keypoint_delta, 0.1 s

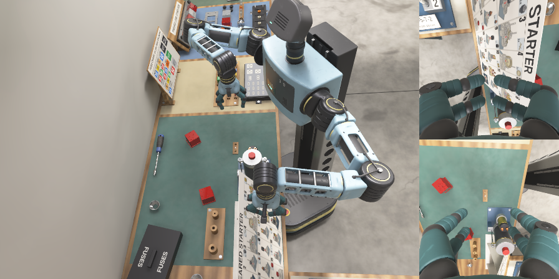R -68 1032 938, 2 100 0, 100 -2 -4, 69, tips 19 -43 131, 19 43 131, -19 43 131, -19 -43 131. L 25 1044 457, 0 100 0, -98 0 18, 11, tips 19 14 109, 19 -14 109, -19 -13 109, -19 13 109. Base. Camera 2124, -13 80 59, 99 16 0

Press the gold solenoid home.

done
